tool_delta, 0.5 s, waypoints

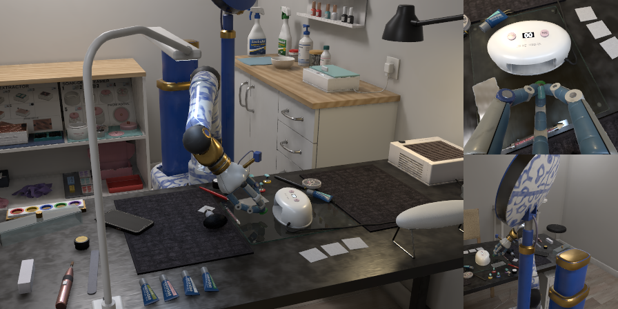R 76 629 1274, 65 76 2, -36 32 -88, 3, tips 0 -11 146, 9 6 147, -6 3 146. Base. Camera 1418, 0 35 94, 100 0 0

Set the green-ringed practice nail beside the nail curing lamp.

R507490521500500500497t500503499i496496497m502500499 B500500500
